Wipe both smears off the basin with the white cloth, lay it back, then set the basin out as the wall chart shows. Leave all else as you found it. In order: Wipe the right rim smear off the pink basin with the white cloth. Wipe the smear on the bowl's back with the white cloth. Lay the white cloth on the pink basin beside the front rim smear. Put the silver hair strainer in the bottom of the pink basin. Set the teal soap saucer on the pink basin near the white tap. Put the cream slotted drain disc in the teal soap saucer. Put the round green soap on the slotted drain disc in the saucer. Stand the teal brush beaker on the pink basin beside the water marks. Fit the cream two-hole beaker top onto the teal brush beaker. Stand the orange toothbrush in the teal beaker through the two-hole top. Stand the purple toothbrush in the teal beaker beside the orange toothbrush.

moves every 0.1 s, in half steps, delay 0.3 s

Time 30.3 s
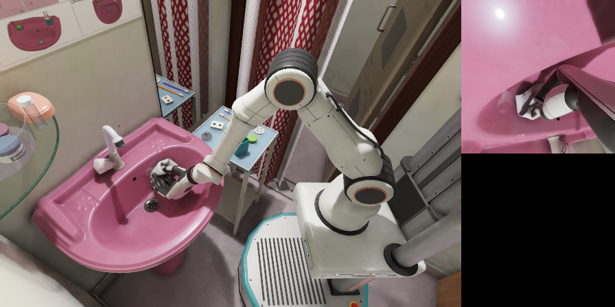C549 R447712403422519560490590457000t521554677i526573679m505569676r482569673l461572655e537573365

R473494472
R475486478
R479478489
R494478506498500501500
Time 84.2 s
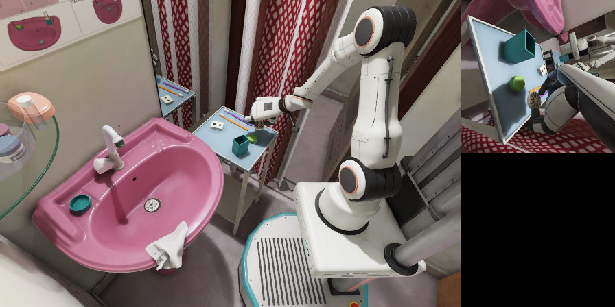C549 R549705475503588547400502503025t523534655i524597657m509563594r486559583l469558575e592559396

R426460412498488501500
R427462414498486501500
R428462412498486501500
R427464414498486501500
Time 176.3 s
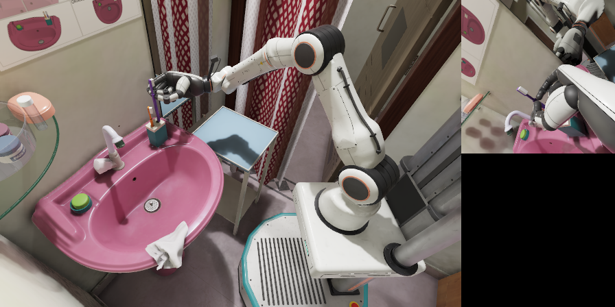C549 R443641432439509422422504562000t524553655i526578657m509564589r485561580l468560572e559574399

R498502501
R499504498
R501506497
R503506498
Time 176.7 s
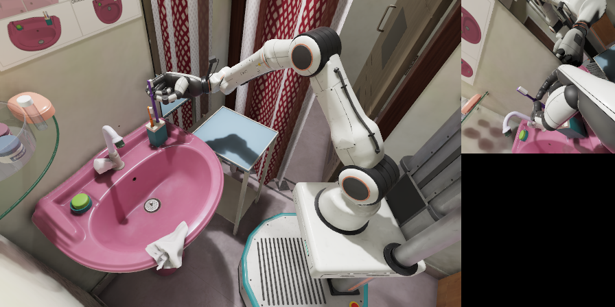C549 R442642433439509422422504562000t524553655i526578657m509564589r485561580l468560572e558575400

R503508498
R503508498
R502508496
R502504499
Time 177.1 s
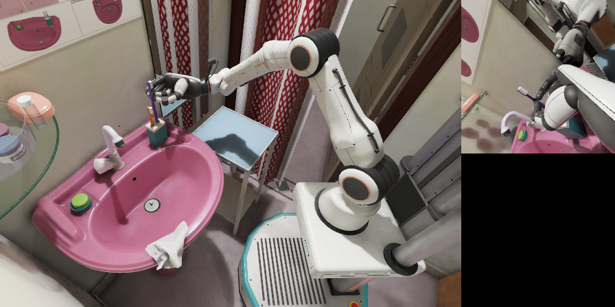C549 R441644433439509422422504562000t524553655i526578657m509564589r485561580l468560572e558576401

hold
R502498499
hold
hold
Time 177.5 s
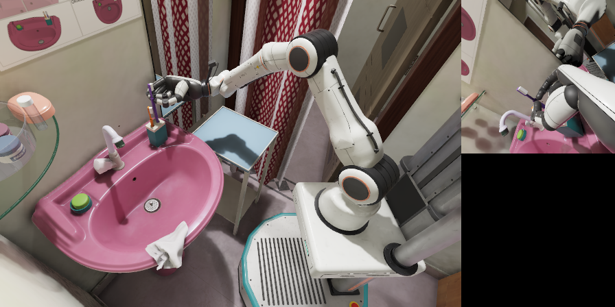C549 R442646433439509422422504562000t524553655i526578657m509564589r485561580l468560572e557577401

R502512496
R505530497
R505542497
R505548497
R505550497
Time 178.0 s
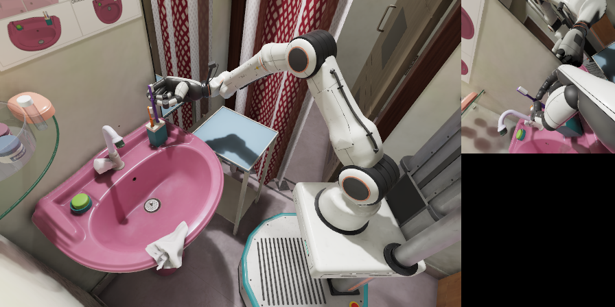C549 R442648433439509422422504562000t524553655i526578657m509564589r485561580l468560572e557578402

R505548497
R503540498
R503530498
R503516498
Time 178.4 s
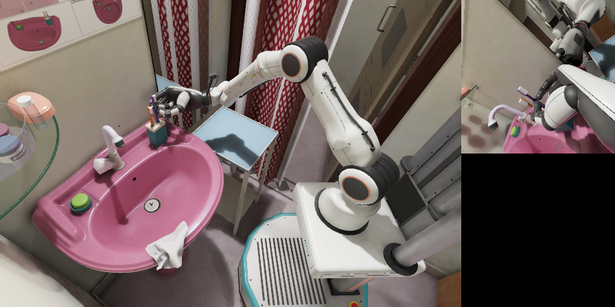C549 R442659432439509422422504562000t524553655i526578657m509564589r485561580l468560572e555583405

hold
hold
Rt501506498i501494497
Rt500502499i500498499
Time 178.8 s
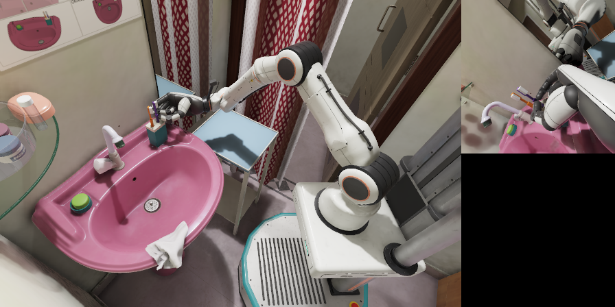C549 R443665432438509422422504562000t525552655i526578657m509564589r485561580l468560572e553588407

Rt500499500i500501500
Rt500498500i500502500
Rt500498500i500503500
Rt500495500i499507500m500499505r500498503l500499502
Rt500494500i499507500m500498510r500499505l501497507
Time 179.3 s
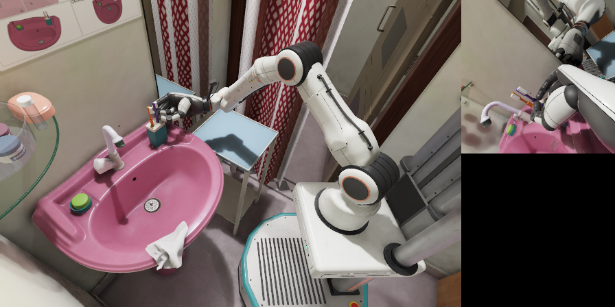C549 R443665432438509422422504562000t525552655i526579657m509564589r485561580l468560572e553588407

Rt499496500m500497511r500499504l501498504
Rm499500509r500498509l501498506
R502496499i500501499m499501506l501499506
Rm500500503r500499507l501499506
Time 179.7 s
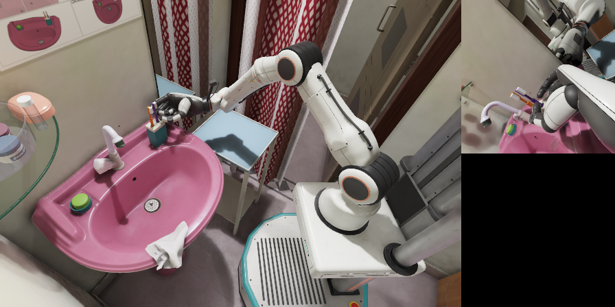C549 R443665432438509422422504562007t525546655i525586657m510562597r485559584l469557577e553588407

Rm500500502
hold
Rm500501501
Ri500499500
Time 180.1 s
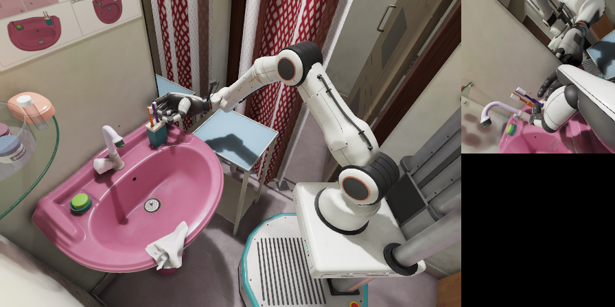C549 R443665432438509422422504562008t524545655i525588656m509561604r486557593l469556584e553588407

R504496500t500497499i499503500
R517492516t500491500i499508500
R532484537501500502500t499486502i498513501
R547470551t496485511i497515511
R557460545t495488515i498512515
R575458508
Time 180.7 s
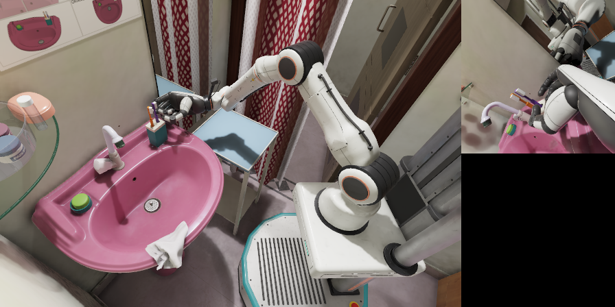C549 R445664435438509422422504562018t524539655i524594657m509562605r486557594l469555584e554588408

R589466465t501497505i500502504
R594470443t502497501
R594472439t500499500
R592472440t501501499
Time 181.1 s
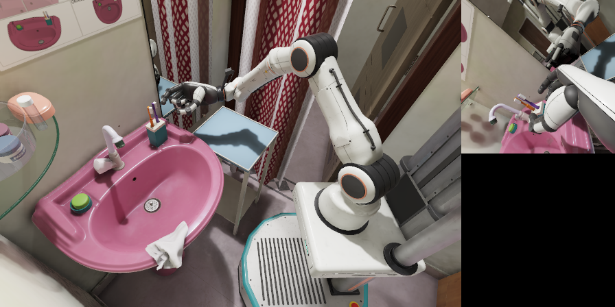C549 R459657440438509422422504563040t519524670i522609672m509562605r486557594l469555585e562582409

R590474441t501501500
R582476446
R570480453
R554484462
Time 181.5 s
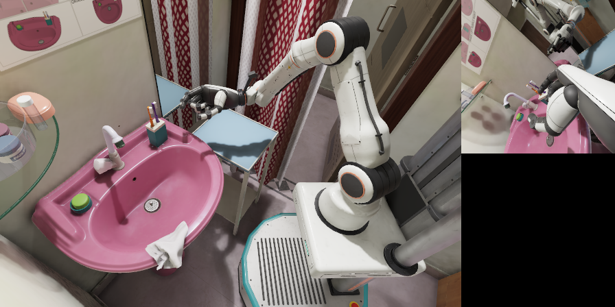C549 R479651428437509423423504564041t521524670i522610672m509562605r486557594l469555585e572568401

R541488471
R522494482
hold
hold
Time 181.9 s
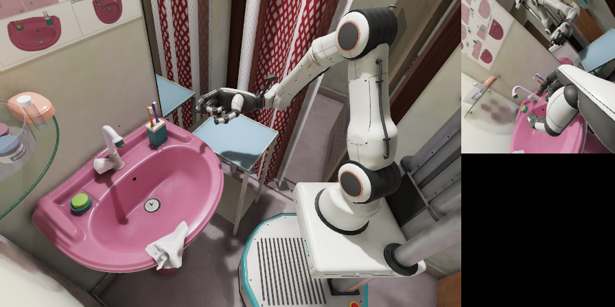C549 R493647419437509423423504564041t522524671i522609672m509562605r486557594l469555585e581560394

hold
hold
hold
hold
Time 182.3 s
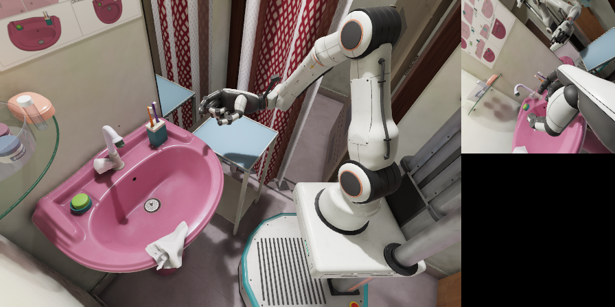C549 R494647417438509422422504562041t522524671i522609672m509562605r486557594l469555585e582559394

R500500500
hold
hold
hold
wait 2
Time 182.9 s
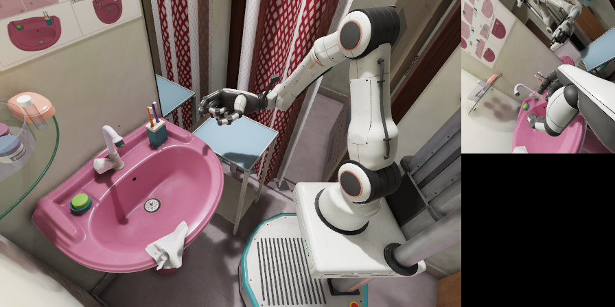C549 R494647417438509422422504562041t522524671i522609672m509562605r486557594l469555585e582560394

hold
hold
hold
hold
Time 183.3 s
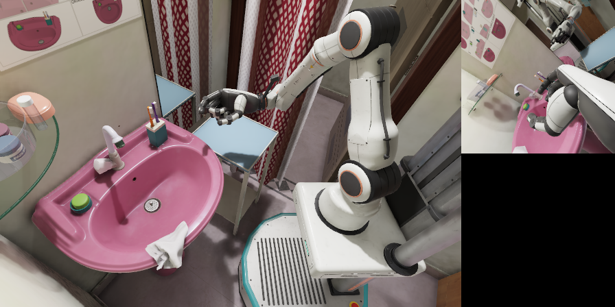C549 R494647417438509422422504562041t522524671i522609672m509562605r486557594l469555585e582560394

hold
hold
hold
hold
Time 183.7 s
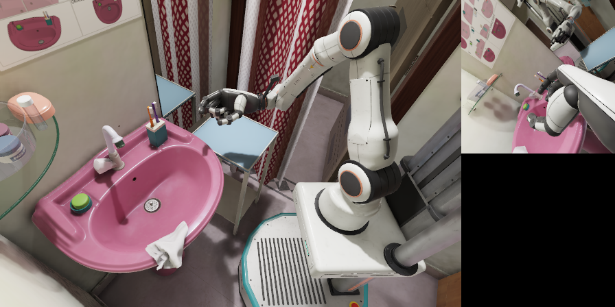C549 R494647417438509422422504562041t522524671i522609672m509562605r486557594l469555585e582560394

done
